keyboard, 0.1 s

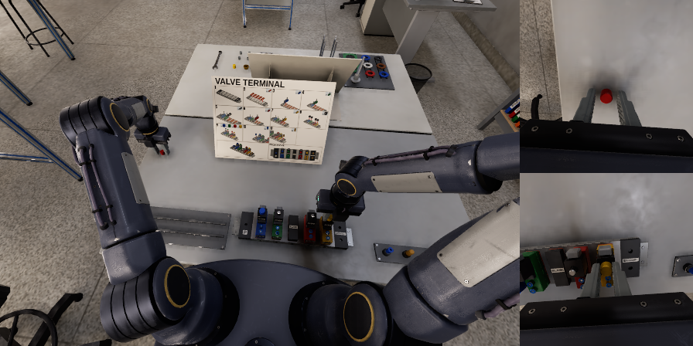R 207 635 260, 1 100 0, 99 -1 -10, 17. L -392 723 575, 0 100 0, 99 0 -10, 32. Base. Head 6 57. Camera 737, 0 84 55, 100 0 0

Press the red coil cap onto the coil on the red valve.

R> f1 x17 L> x32
